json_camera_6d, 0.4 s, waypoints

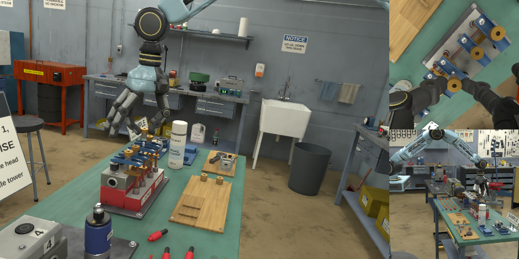R -143 -6 805, -13 95 27, -87 2 -49, 17, tips 0 -21 175, 30 95 176, 0 19 177, -30 95 176. Camera 415, 12 -96 -27
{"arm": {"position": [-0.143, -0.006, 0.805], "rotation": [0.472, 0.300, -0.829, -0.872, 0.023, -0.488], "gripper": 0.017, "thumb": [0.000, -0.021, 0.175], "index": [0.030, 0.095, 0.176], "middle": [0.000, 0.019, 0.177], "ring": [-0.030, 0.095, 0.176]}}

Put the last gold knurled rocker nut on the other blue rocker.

{"arm": {"position": [-0.143, -0.002, 0.809], "rotation": [0.474, 0.293, -0.830, -0.871, 0.013, -0.492], "gripper": 0.002, "thumb": [0.000, -0.009, 0.170], "index": [0.030, 0.095, 0.176], "middle": [0.000, 0.000, 0.170], "ring": [-0.030, 0.095, 0.176]}}
